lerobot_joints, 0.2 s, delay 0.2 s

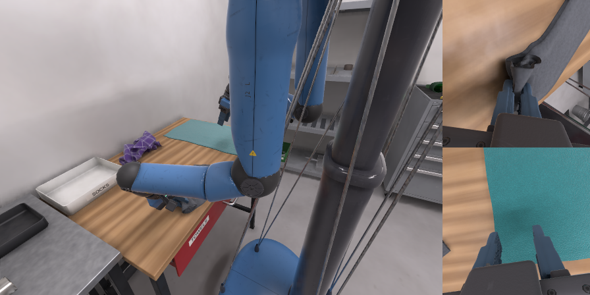R joints 13 -14 125 5 -91 -14, 405 -273 981, 34 1 -94, 2 -100 0, 44. L joints 14 -9 94 31 -101 -42, 330 160 862, -14 -55 -82, -46 -70 55, 11. Torso joints 812. Base. Camera -49 518 1361, 44 -74 -50, -87 -49 -4
{"right_j1.pos": 13.3, "right_j2.pos": -14.4, "right_j3.pos": 124.8, "right_j4.pos": 4.8, "right_j5.pos": -91.1, "right_j6.pos": -13.6, "right_grip.pos": 47, "left_j1.pos": 13.5, "left_j2.pos": -9.4, "left_j3.pos": 93.9, "left_j4.pos": 30.8, "left_j5.pos": -100.9, "left_j6.pos": -42.0, "left_grip.pos": 12, "t1.pos": 812.0, "forward.pos": 0.0, "left.pos": 0.0, "turn_left.pos": 0.0}

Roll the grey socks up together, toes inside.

{"right_j1.pos": 13.3, "right_j2.pos": -14.5, "right_j3.pos": 124.9, "right_j4.pos": 4.9, "right_j5.pos": -91.1, "right_j6.pos": -13.7, "right_grip.pos": 47, "left_j1.pos": 4.1, "left_j2.pos": -16.4, "left_j3.pos": 108.4, "left_j4.pos": 21.8, "left_j5.pos": -95.2, "left_j6.pos": -31.1, "left_grip.pos": 6, "t1.pos": 811.9, "forward.pos": 0.0, "left.pos": 0.1, "turn_left.pos": 0.0}
